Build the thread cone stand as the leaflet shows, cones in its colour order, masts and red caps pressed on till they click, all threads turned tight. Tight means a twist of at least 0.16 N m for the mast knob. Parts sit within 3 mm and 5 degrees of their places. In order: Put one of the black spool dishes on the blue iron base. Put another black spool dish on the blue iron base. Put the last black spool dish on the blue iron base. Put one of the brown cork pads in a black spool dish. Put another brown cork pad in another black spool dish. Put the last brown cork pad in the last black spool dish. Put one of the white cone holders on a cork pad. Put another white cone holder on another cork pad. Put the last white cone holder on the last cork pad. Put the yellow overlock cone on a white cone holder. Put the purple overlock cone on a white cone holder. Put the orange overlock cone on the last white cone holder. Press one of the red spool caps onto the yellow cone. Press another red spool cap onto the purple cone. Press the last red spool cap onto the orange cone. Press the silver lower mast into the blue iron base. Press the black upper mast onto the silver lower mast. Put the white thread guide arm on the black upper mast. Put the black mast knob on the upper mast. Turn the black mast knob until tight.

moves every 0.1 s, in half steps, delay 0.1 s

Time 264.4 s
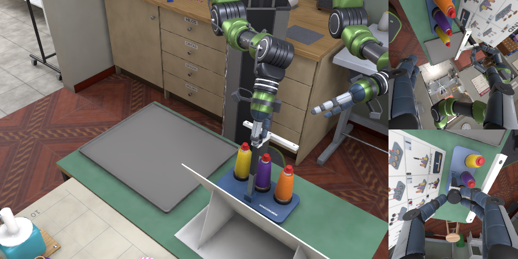C540 R542677456500600500512500599024t500480644i512521646m488521646e523635556 L587665472422562507452447430126t500575645i512426647m488426647e627642566

R498498500
hold
Ri500499500
hold
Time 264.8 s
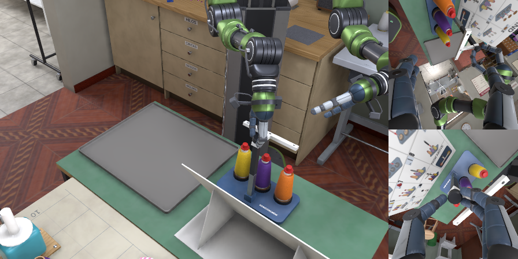C540 R542676455499600500496500600024t500480644i512521646m488521646e522636556 L587665472422562507452447430126t500575645i512426647m488426647e627642566

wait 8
Rt500502501i500496500m500497501
hold
Rt500503501i500501500m500497501
Rt500504500m500501500
Rt500504499i500496499m500496499
Rt500514493i500485495m500487495
Rt500520490i500480493m500481493
